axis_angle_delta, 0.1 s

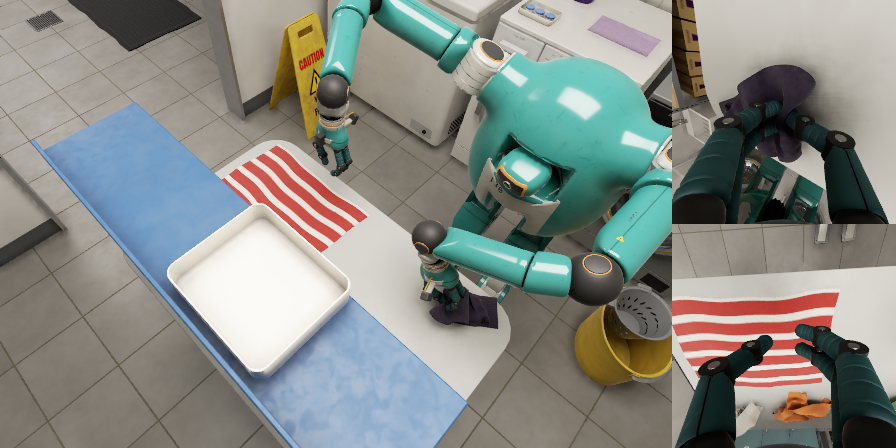R 393 -394 973, 0 0 -100, 1 100 0, 24, tips 0 -21 145, 12 20 147, -12 20 147. L 430 38 850, -8 40 -91, 18 -89 -41, 2, tips 0 9 146, 12 -9 147, -12 -10 146. Base. Camera 929 112 1809, -41 -37 -83, -69 72 2

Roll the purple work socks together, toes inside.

right position: 0.0 0.0 0.0; gripper: 2.4; thumb: 0.0 0.0 0.0; index: 0.0 0.0 0.0; middle: 0.0 0.0 0.0
left position: 0.7 -0.6 0.3; rotation: -0.94 -0.33 0.00 3.2; gripper: 0.0; thumb: 0.0 -3.2 -2.1; index: 0.0 2.7 -1.5; middle: 0.0 2.5 -1.3
base: 0.0 0.0 0.0
